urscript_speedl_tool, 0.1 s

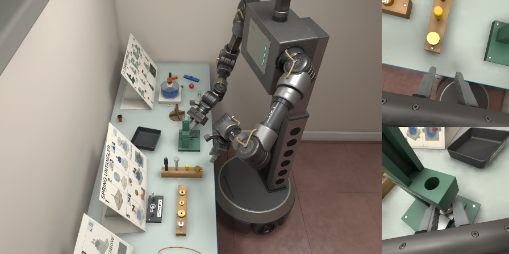R -14 1347 1325, -60 57 -55, -63 8 77, 24. L 110 1310 1110, -35 94 0, 1 0 100, 36. Base. Camera 1404, 0 71 71, 100 -1 0

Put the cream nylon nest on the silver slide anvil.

speedl(in_tool([-0.006, 0.004, 0.004, 0.02, 0.01, 0.03]), a=5) # right
rq_move(255) # right
speedl(in_tool([0.000, 0.000, 0.000, 0.00, 0.00, 0.00]), a=5) # left
rq_move(173) # left
set_base([0.000, 0.000, 0.00])
